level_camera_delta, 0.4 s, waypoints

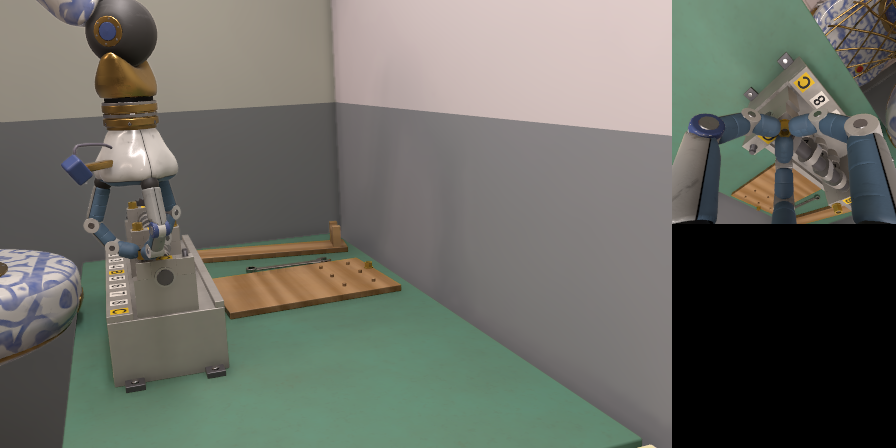R -231 203 775, 0 100 0, -59 -1 81, 9, tips 0 -12 133, 12 7 133, -10 6 133. Base. Camera 353, -1 22 98, 100 4 0

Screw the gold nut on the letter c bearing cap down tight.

R500500500500508500491t500503498i495496497m505498496 B500500500
